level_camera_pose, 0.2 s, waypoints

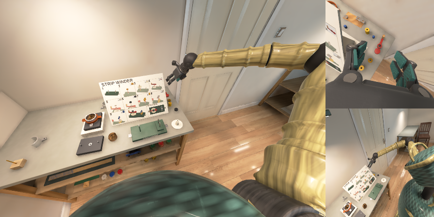R 76 433 737, -36 80 48, 80 1 60, 74. Base. Camera 634, 0 71 70, 100 0 0
R519608434464580548580501560074 B500500500

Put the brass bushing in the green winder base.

R519620434470582549585500553074
